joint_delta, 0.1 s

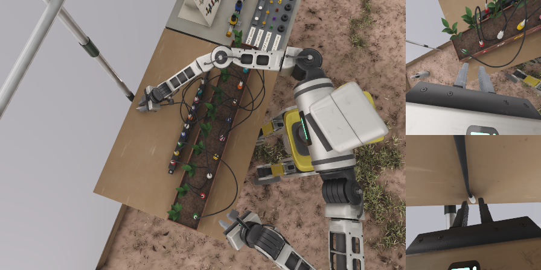R joints 80 26 -121 41 -92 19 -149, 713 -301 25, 68 1 -73, -2 100 0, 24. L joints 116 74 -95 123 -84 77 -16, 422 254 301, 41 -21 -89, -86 -42 -30, 24. Torso joints 470. Base. Camera 478 117 1135, -3 -20 -98, -99 17 0

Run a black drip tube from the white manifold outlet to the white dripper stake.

R483493509479510492482500 B500500500
